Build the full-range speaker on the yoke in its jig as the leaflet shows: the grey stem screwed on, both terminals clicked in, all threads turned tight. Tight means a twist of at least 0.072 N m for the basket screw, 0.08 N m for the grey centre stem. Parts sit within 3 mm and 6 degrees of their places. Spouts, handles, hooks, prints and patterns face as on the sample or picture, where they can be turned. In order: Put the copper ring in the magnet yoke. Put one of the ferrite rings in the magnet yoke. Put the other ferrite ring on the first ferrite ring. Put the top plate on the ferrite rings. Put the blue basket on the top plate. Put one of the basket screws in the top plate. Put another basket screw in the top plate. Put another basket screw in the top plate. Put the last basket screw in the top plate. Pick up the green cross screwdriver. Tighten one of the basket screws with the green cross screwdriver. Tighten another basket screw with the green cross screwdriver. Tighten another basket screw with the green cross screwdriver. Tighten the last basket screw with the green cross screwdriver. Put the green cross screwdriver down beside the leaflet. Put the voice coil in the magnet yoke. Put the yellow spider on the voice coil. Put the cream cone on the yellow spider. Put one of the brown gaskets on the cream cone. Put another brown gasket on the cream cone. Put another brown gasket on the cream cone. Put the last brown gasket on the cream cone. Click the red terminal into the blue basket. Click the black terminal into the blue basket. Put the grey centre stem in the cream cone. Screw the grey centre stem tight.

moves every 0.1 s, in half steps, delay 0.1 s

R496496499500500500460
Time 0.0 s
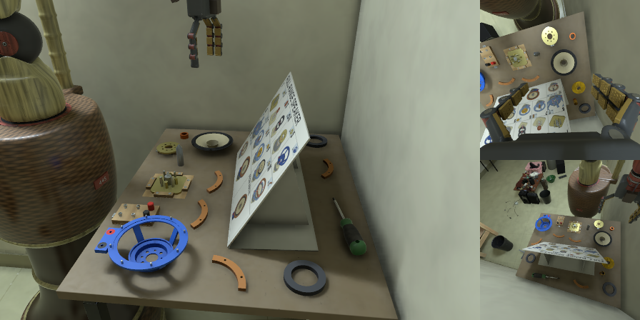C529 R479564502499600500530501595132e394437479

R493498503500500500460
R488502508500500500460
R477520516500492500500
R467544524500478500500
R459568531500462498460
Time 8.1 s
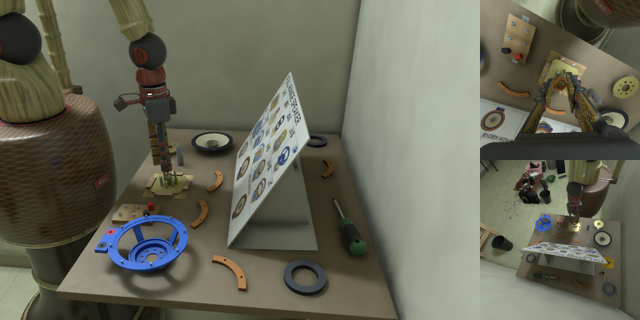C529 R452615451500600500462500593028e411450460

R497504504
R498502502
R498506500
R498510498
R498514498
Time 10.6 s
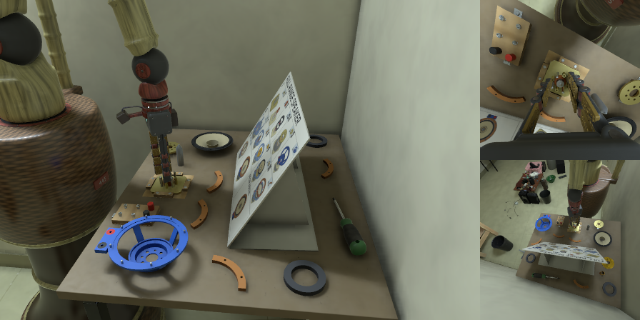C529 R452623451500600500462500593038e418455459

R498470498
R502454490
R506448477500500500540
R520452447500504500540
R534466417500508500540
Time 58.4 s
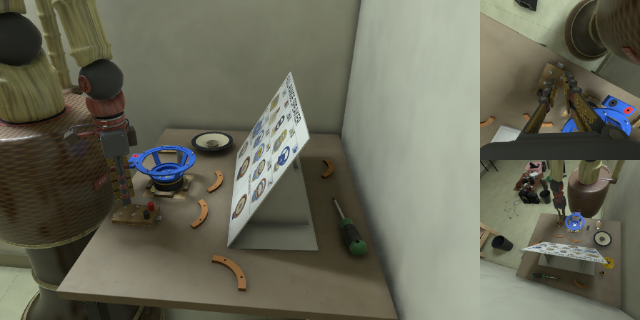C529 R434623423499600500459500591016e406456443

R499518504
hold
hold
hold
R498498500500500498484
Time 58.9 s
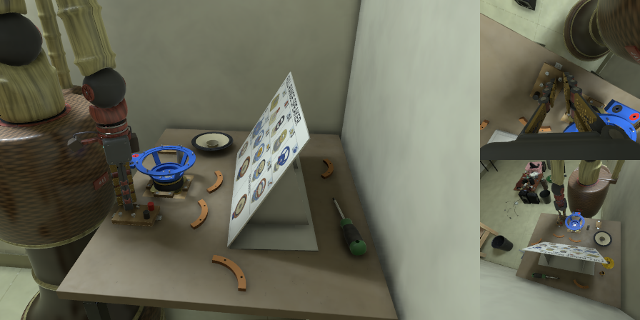C529 R434626424499600500459500591016e408457442

hold
hold
hold
hold
hold
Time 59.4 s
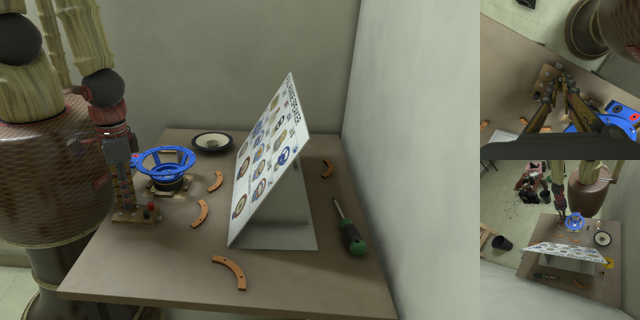C529 R434626424500600500459500591009e408457441

hold
hold
hold
hold
R498488502
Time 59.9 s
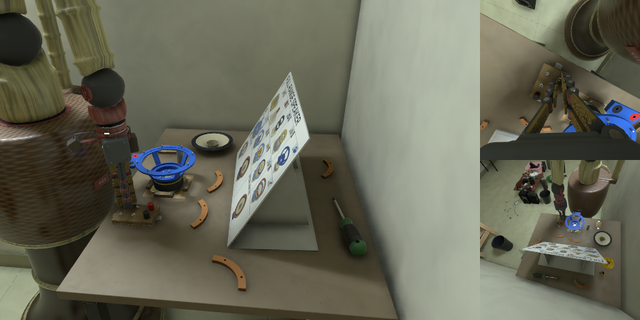C529 R434626424500600500459500591008e408457441

R498478502
R498468500
R498462500
R502444502
R503428507
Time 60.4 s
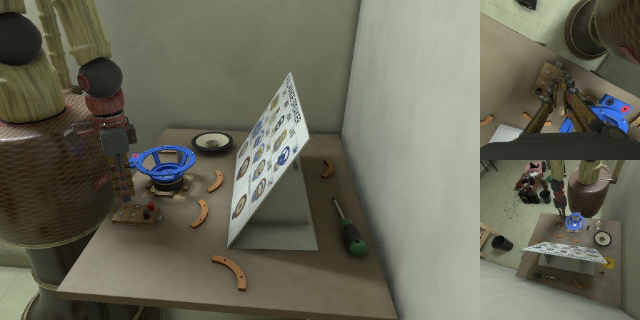C529 R434618424500600500459500591008e402452446

R507422518500502502500
R511428527500510502500
R516446532502532500500
R520464534502554498500
R524478543502566500500
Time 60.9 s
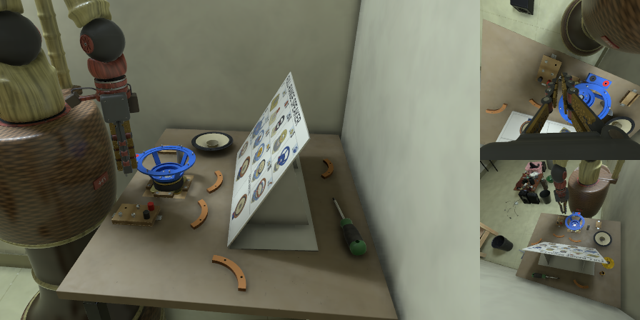C529 R438603430500600499478501598008e392444456

R529480552502570500500
R533482559502570498500
R531484561502570498500
R528488556502570498500
R524496547502566498500
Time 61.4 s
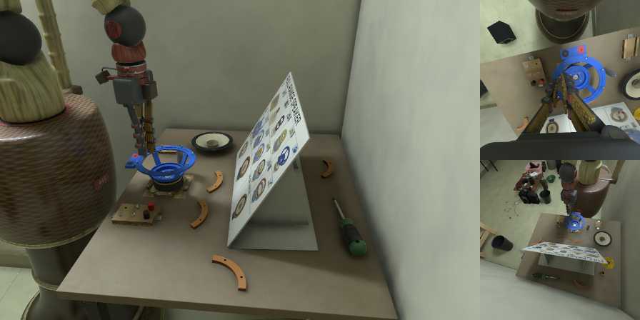C529 R446600444499600499538501592008e392442462

R521514539502550498500
R516534532502530498500
R510560520502514498500
R502574509
R498564500
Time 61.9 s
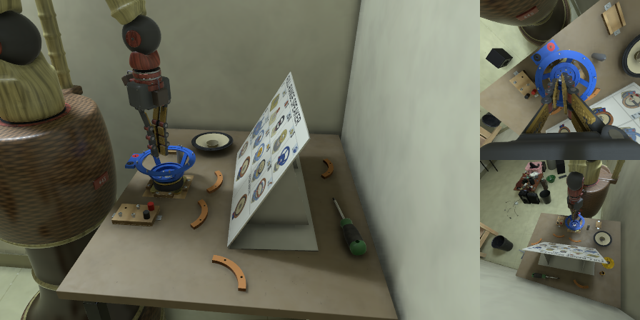C529 R450611451499600500561500580008e404448462

R496540497
R494518499
hold
hold
hold
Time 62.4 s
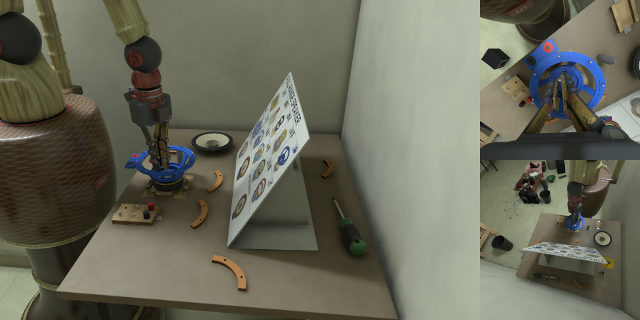C529 R449616451500600500560500580008e409451461

hold
R500500500
R498502500500498502500
R498506500
R498508500
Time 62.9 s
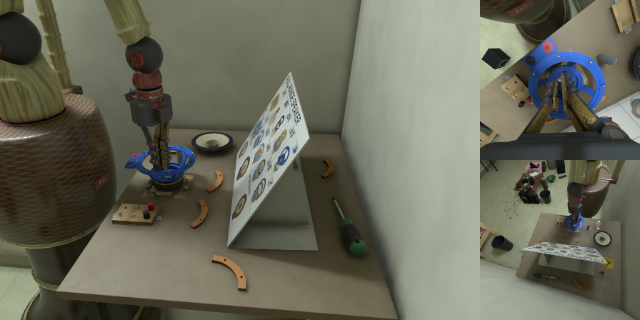C529 R450617451499600500560501580008e410452461

R496512499
R496510499
R498506500
hold
hold
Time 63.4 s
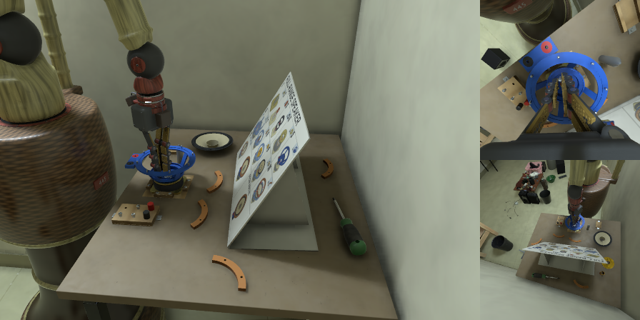C529 R449620451499600500560501580008e412454460

hold
hold
R496496497500500500510
R496498497500500500506
hold
R498498500
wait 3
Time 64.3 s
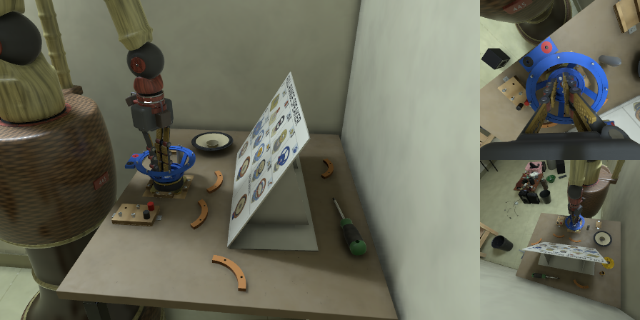C529 R449620451499600500560501580014e412454460

hold
R498484500
R496466497
R492438486
R483422472500496498503
R470424445500480498500
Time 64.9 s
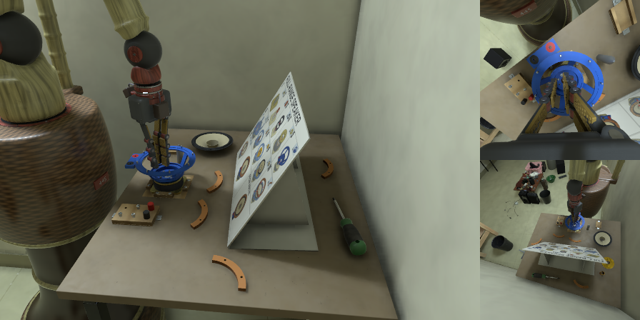C529 R448610449500600500559500581014e402447461

R454444420500464500500
R447474402500454502500
R445498396500450502500
R446524398498446502500
R449544405498450502500
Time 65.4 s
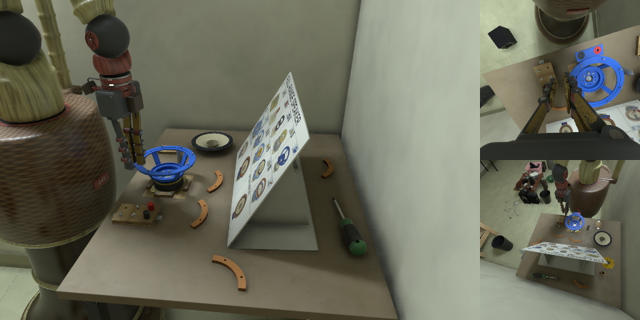C529 R436604426501600501524499597017e393444454

R459566427498466502500
R471580450
R482570476
R491548492
R496522499
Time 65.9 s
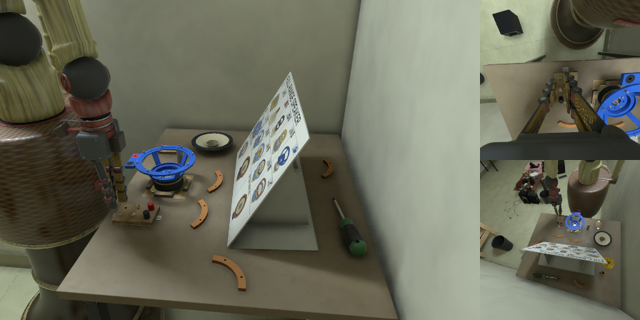C529 R430621415500600501510499600017e402454439

hold
hold
hold
hold
hold
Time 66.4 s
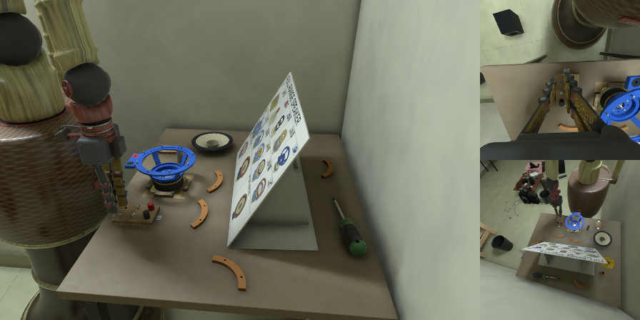C529 R430622415500600500510500600017e402455439

hold
R497498504
hold
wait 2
R500506502
R500516502500498500500
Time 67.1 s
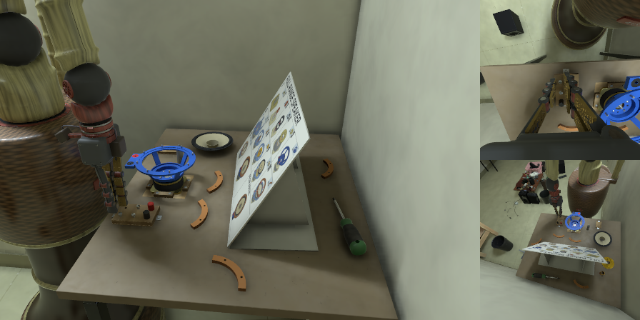C529 R430622415500600500510500600017e403455439

R500522502
R500516500
R500508500
hold
hold
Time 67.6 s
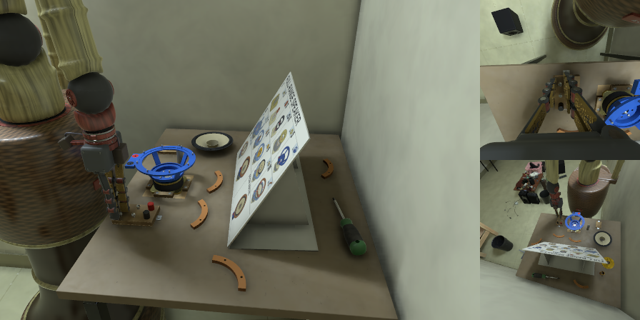C529 R431626416500600500509500600017e406458436

R498496500500500500483
hold
hold
R498498502
Re523492486
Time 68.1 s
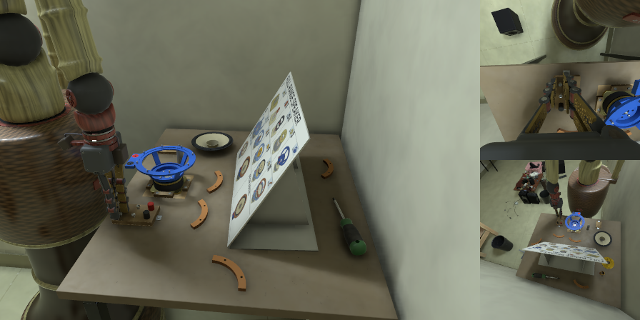C529 R430626415500600500509500600009e406458436

Re523492486
hold
hold
hold
hold
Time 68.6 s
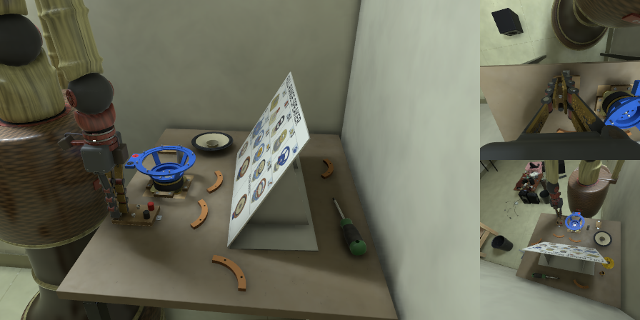C529 R430626416499600500509500600008e407457435

R498488500
R500478500
R500468502
R497462504
R499448506
R506434509
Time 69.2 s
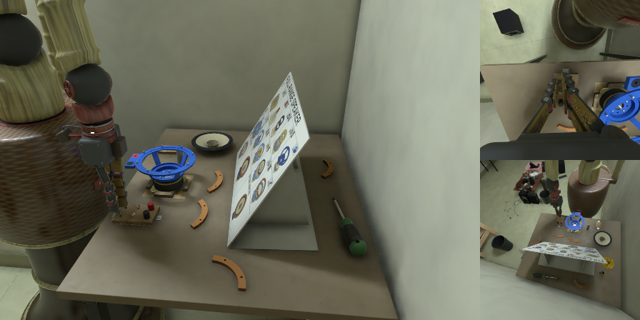C529 R430620416500600500509500600008e402452440

R513432519500506500500
R517442530500516500500
R525458539502534500500
R531468549502552500500
R540472558502564500500
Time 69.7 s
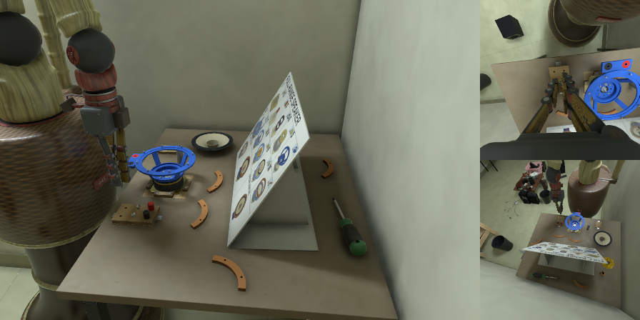C529 R435606422500600500525500597008e395444451

R546472570502566500500
R549472576502566498500
R549474576502568498500
R542480567502566498500
R536492556504562499500
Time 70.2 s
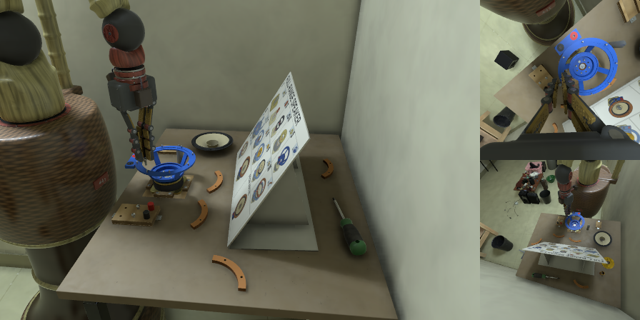C529 R447600440499600499574501567008e396442461

R529518542504542499500
R521544530502520500500
R511566516502506500500
R503574507
R498560500
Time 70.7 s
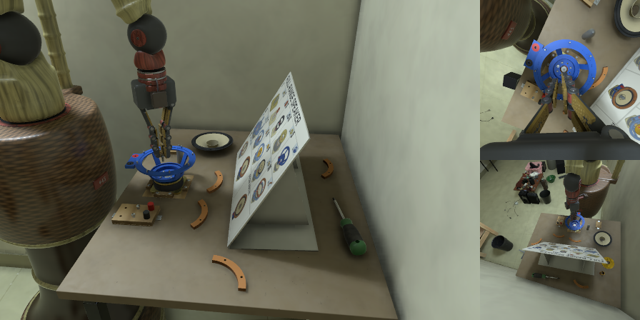C529 R453609449498600501589502546008e409448460

R494538497
R496514497
R496504499
hold
hold
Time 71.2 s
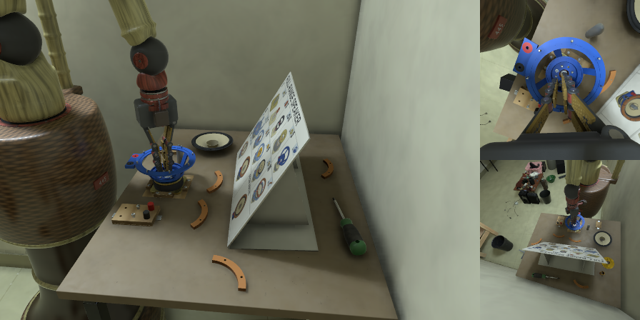C529 R452617449499600501589501546008e413452459

hold
hold
hold
R496496497
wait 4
R498500500
R496504499
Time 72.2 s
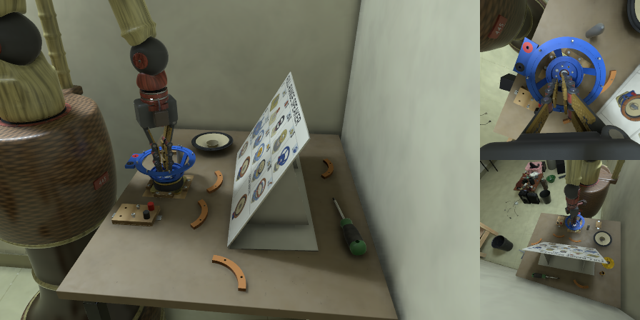C529 R452617448499600501589501547008e413452458

R496510499
R498512498498500498500
R498510498
R498506500
hold
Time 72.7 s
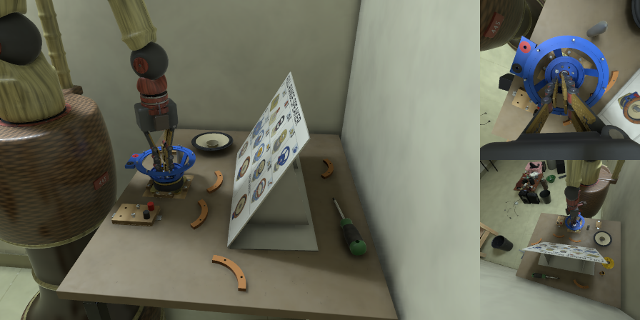C529 R452620448499600500589500547008e415453458

hold
hold
R496496499502500500510
R496496499502500500506
hold
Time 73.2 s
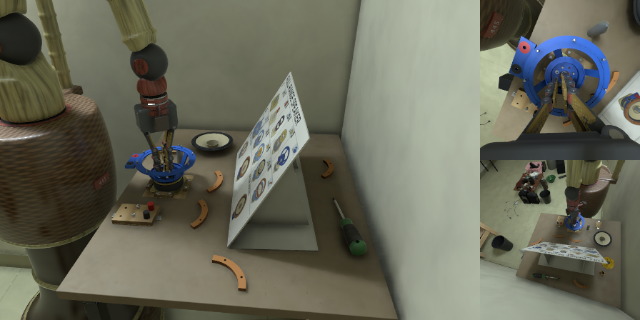C529 R452620448499600501588500547008e415453458

hold
hold
R498498498
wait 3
R498484500
R496468497
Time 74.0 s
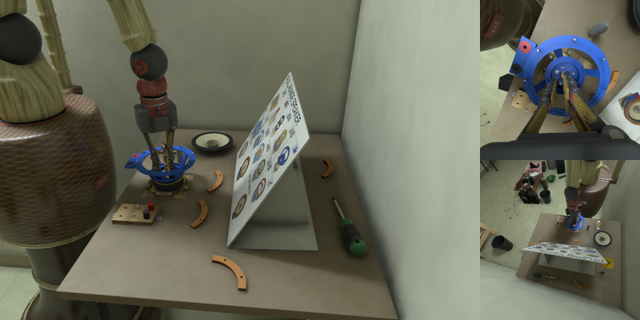C529 R452620448499600501589500547014e415453458

R494442491
R487426481500498500503
R480430466500480500500
R473450450500458500500
R464478432498436500500e476490475
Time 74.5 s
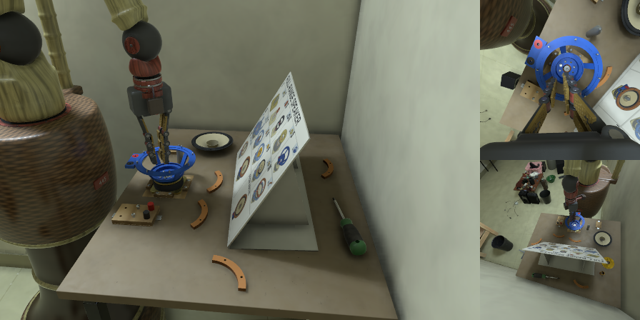C529 R450606444500600501584500554014e401445459

R460500421498422500500e493500464
R460520423498420500500e508512457
R464538434498430502500e521522455
R471558452498456502500e540536449
R480572466e555544447
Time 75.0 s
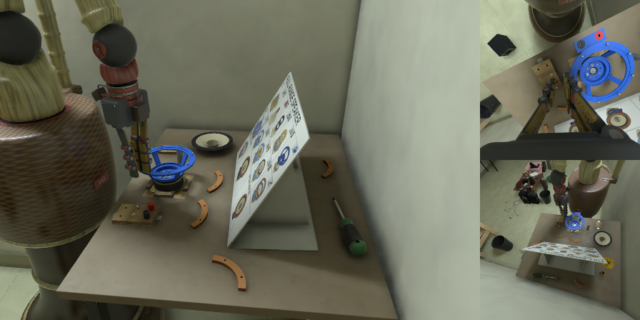C529 R441609426500600501538499593017e402448448

R487566481
R495546493
R498520500
hold
hold
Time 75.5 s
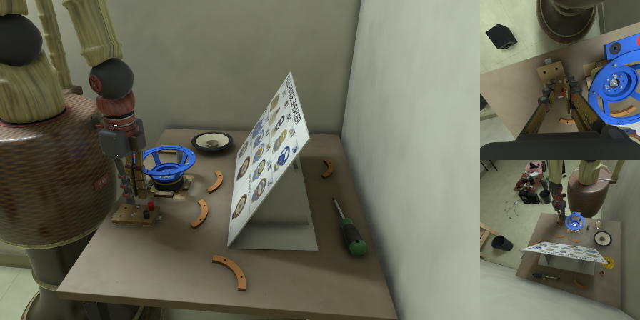C529 R439622423499600501535500594017e410454442

R498498502
hold
hold
R500498502
hold
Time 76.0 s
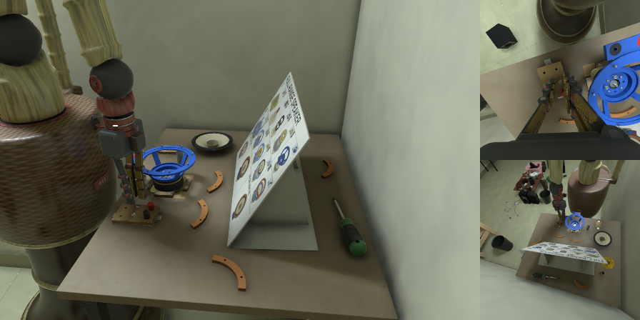C529 R439622423499600500535500594017e410454442

R498498502
hold
hold
R498508500
R498516500500502500500
R496520499
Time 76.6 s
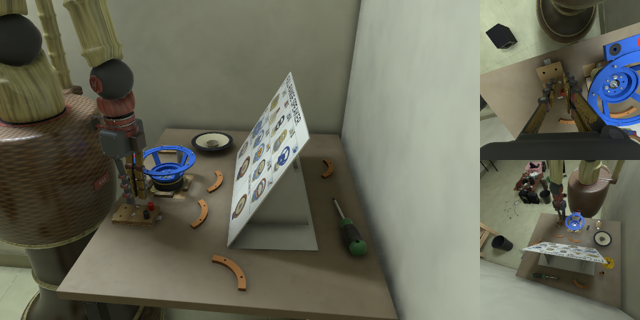C529 R439623423499600500535500594017e411455441

R498516500
R498510502
R498502502498500498500
hold
R498496500500500500483
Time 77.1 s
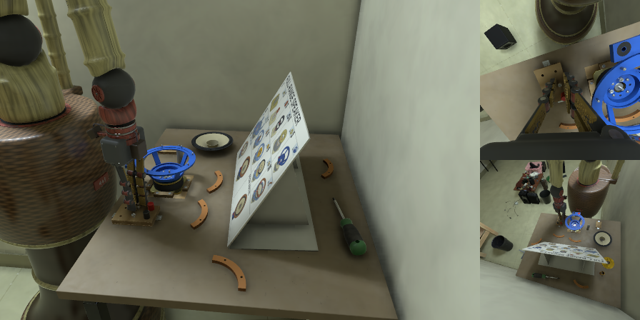C529 R439626423500600500536500593017e413457440

hold
R500498500500500500500
hold
hold
R498496500
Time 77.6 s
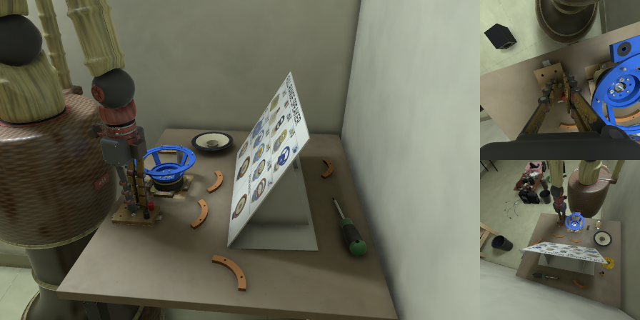C529 R439627423500600500536500593014e413457440

hold
hold
hold
hold
hold
